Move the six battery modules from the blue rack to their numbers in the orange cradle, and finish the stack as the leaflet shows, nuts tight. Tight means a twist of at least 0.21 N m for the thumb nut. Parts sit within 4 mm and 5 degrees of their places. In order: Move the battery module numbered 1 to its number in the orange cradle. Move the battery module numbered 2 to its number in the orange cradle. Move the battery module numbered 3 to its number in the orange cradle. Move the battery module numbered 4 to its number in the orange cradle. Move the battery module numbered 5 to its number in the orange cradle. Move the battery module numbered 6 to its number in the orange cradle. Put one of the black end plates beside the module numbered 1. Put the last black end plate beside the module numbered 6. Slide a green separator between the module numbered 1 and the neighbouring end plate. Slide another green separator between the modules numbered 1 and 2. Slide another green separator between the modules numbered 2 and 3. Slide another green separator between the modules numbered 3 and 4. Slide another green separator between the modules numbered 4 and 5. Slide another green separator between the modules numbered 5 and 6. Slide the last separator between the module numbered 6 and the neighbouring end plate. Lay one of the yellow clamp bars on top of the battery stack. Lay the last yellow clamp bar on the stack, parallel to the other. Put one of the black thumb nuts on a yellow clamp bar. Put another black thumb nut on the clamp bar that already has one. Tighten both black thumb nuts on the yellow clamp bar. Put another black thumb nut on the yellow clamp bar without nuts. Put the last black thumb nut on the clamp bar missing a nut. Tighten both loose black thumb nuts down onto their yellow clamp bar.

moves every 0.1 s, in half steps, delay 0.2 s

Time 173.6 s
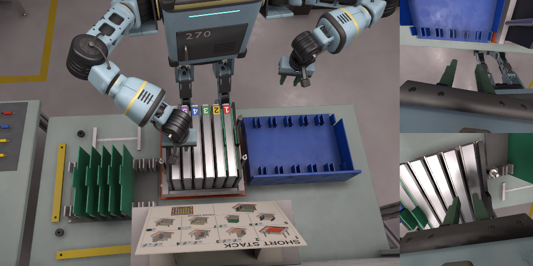C569 R483771338502600499400502495026e423692381 L588763402501600500401501511039e651701445

R399502460
R402502459
R402500459
R402500462e467512516
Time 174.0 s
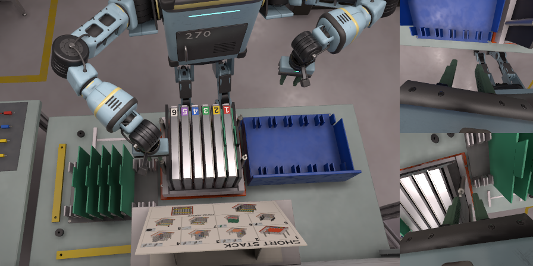C569 R461772329502600499400502494026e410699385 L588763402501600500401501511039e650701445

R404500463e470518514
R418500466e475526509
R436502475
R458510485
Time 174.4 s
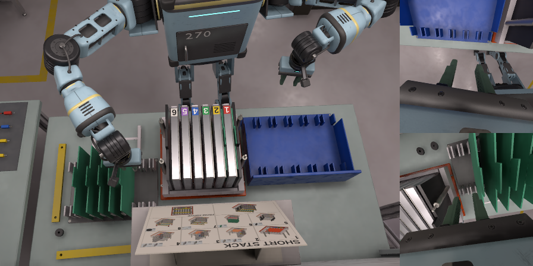C569 R441771321501600499400501494026e403703388 L587763402501600500401501511039e651701445

R478516491
R491514495
hold
hold
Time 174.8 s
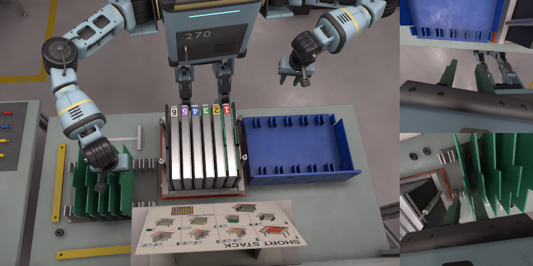C569 R435774319501600499400501494026e402706388 L588763402501600500401501511039e651701445

R502500501
R502502501
R500514500
R500530500
R500540500
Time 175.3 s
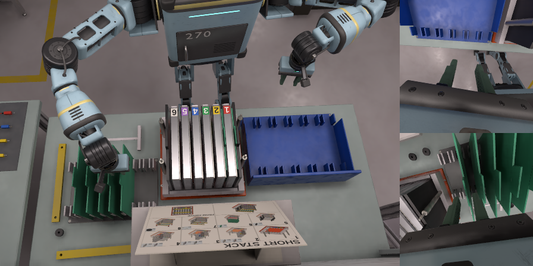C569 R435774319501600499400501494026e402706388 L588763402501600500401501511039e651701445

R500542500
R501536498
R502528501
R502516501499500497500
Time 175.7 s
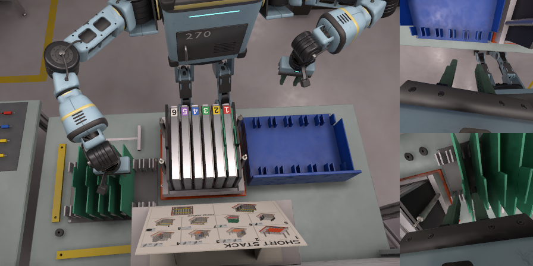C569 R435783319501600499400501494026e402710387 L588763402501600500401501511039e651701445

hold
R500500500500500500500
R500500500500500500474
hold
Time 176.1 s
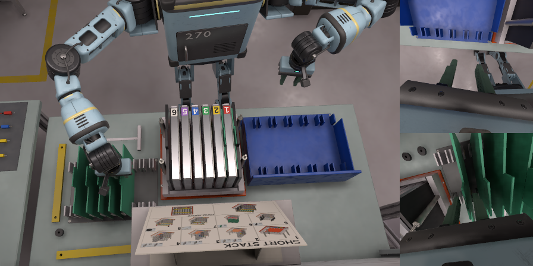C569 R435786319502600499400502494026e402711387 L588763402501600500401501511039e651701445

hold
hold
R500496500
R500482504
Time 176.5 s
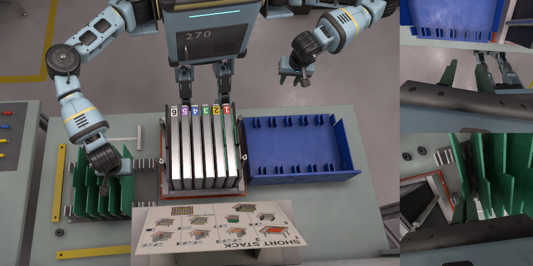C569 R435786319502600499400502494003e402711387 L588763402501600500401501511039e651701445

R500466509e494478508
R499452511500500500500
R499440511
R499422511
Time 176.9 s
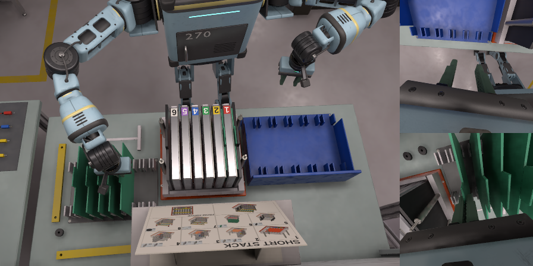C569 R435781320502600499400502494003e401707388 L588763402501600500401501511039e651701445

R498406512
R499396520e491456522
R499394527
R497394535
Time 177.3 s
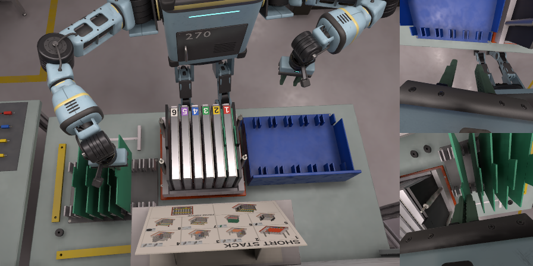C569 R435764323502600499400502494003e398700392 L588763402501600500401501511039e651701445

R497398539
R496398541e487464529
R500398543499500502500e491462529
R502400544e496464525
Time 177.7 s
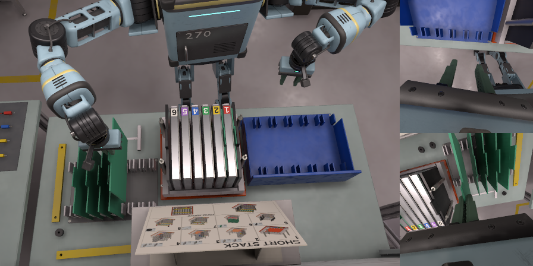C569 R434741331502600499400502494003e395692399 L588763402501600500401501511039e651701445

R505400541e500466521
R520422535e507470513
R539438529e516470504
R562462524e526472493
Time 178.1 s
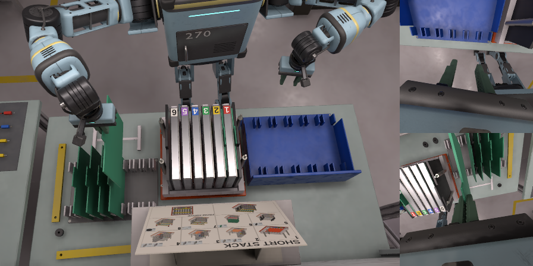C569 R435720340501600499400501495003e395685403 L588763402501600500401501511039e650701445

R585476520e537470486
R601492519e545472479
R609498517e553476472
R610500515e560474473
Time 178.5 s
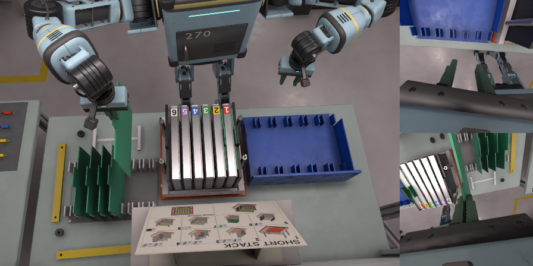C569 R450713345501600498400501494003e402679401 L588763402501600500401501511039e650701445

R609498517e565472475
R609498517e571472476
R609500517
R609502517
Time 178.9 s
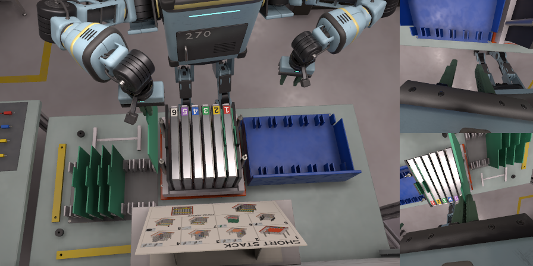C569 R474713349501600499400501494003e416673395 L588763402501600500401501511039e650701445

R607500516
R607498516e583482487
R603500516e583484492
R586508513e570494492
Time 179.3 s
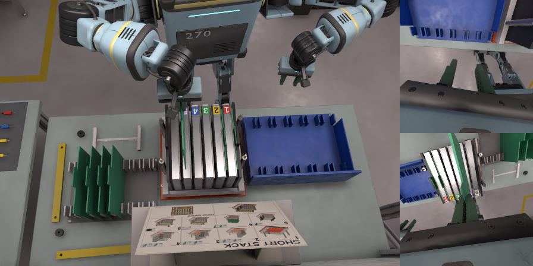C569 R498713352501600499400501494003e434670390 L588763402501600500401501511039e650701445

R565520509e555502490
R543530504
R526540502
R515542501
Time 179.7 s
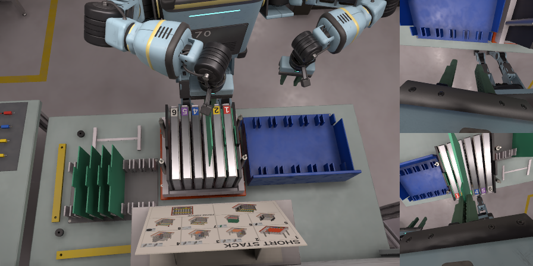C569 R515716355502600499400502494003e446670388 L588763402501600500401501511039e650701445

R509536500
R504522500
hold
hold
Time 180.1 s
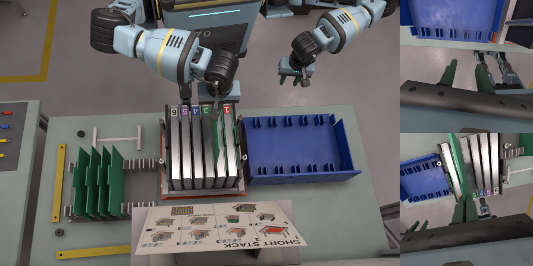C569 R518724355502600499400502494003e447673386 L588763402501600500401501511039e650701445

hold
R499508502
R499516502500502500500
R499520502
R499518502
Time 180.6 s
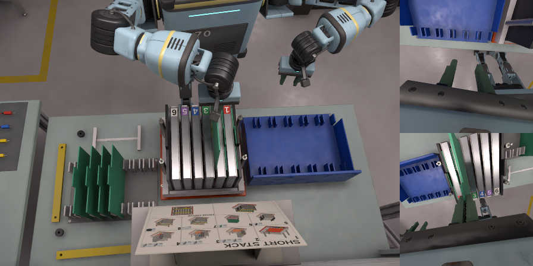C569 R518726355502600499400502494003e446674386 L588763402501600500401501511039e650701445

R499520502
R500520500
R500520500e501502498
R500520500e501502498
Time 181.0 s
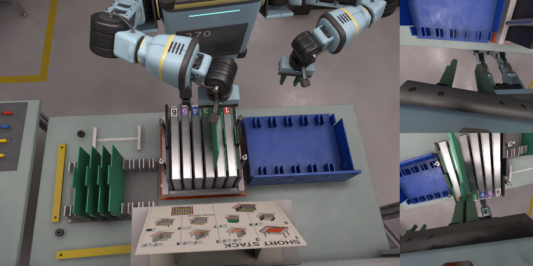C569 R518730355502600499400502495003e446675385 L588763402501600500401501511039e650701445

R500528500e500506496
R500540500
R500560500
R500578500
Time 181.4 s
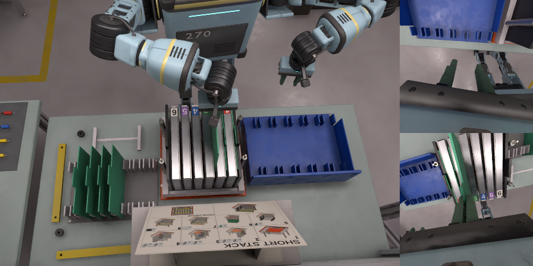C569 R518736355502600499400502495003e446677384 L588763402501600500401501511039e650701445

R500592500e504534480
R500596500e508536480
R502586501e509534482
R502570501e509530487
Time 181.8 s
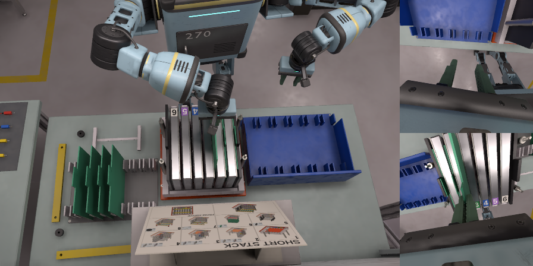C569 R518754355502600499400502495003e446684379 L588763402501600500401501511039e651701445

R500554500e508524489
R500544500
R500540500
R500536500
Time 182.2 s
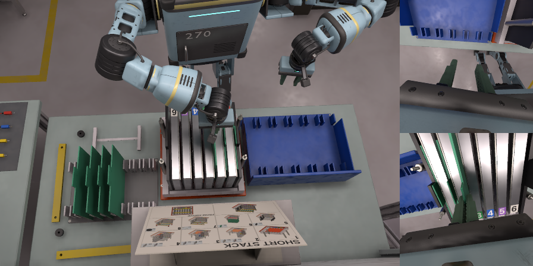C569 R518769355502600499400502495003e448690376 L588763402501600500401501511039e651701445

R499538502
R499542502
R500540500
R500536500e509514496
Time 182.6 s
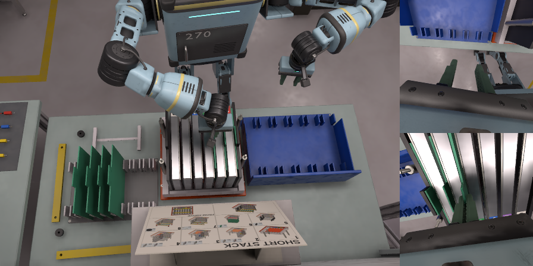C569 R518777355502600499400502495003e449694375 L588763402501600500401501511039e651701445

R500518500
R500504500
hold
hold
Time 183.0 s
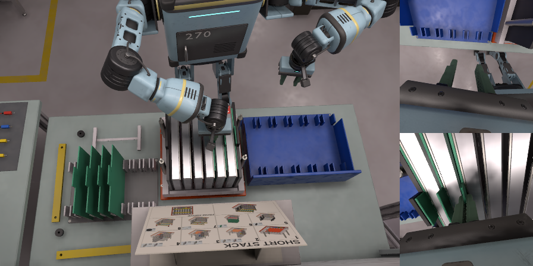C569 R518783355502600499400502495003e450696374 L588763402501600500401501511039e651701445

R500500500500500500511
hold
hold
hold
